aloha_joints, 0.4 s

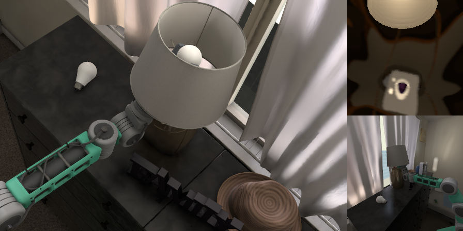R joints 49 21 3 76 8 -65 169, 478 -527 395, 33 -47 82, 91 40 -13, 58. Torso joints 516. Camera -160 -346 1271, 48 -15 -87, -2 -99 16
[0.861, 0.361, 0.058, 1.322, 0.142, -1.129, 2.955, 0.53, 0.516]

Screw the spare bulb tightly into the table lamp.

[0.898, 0.360, 0.058, 1.325, 0.020, -1.130, 2.920, 0.66, 0.516]
